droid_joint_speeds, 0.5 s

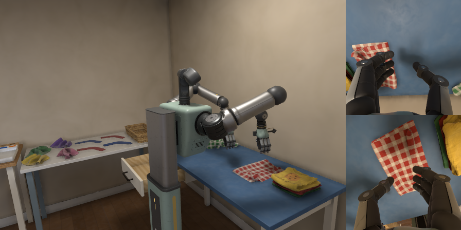R joints 117 25 -121 99 -67 17 -84, 563 -149 1000, 7 -1 -100, -42 -91 -2, 42, tips 0 -30 145, 23 29 147, 0 29 147, -23 29 147. L joints 117 21 -112 116 -64 16 78, 444 42 1000, 0 -7 -100, 31 95 -7, 41, tips 0 30 145, 23 -29 147, 0 -29 147, -23 -29 146. Torso joints 745. Base. Camera -675 -1060 1559, 51 84 -21, 85 -53 -5

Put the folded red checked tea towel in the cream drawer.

[-0.26, -0.53, -0.19, -0.83, 0.05, 0.24, -0.61, 0.68, 0.000, 0.000, 0.000, 0.000, 0.000, 0.000, 0.000, 0.000, 0.000, 0.000, 0.000, 0.000, -0.29, -0.29, 0.00, -0.22, 0.09, -0.25, 0.30, 0.69, 0.000, -0.002, 0.000, 0.000, 0.002, 0.000, 0.000, 0.002, 0.000, 0.000, 0.002, 0.000, 0.000, 0.000, 0.000, 0.000]
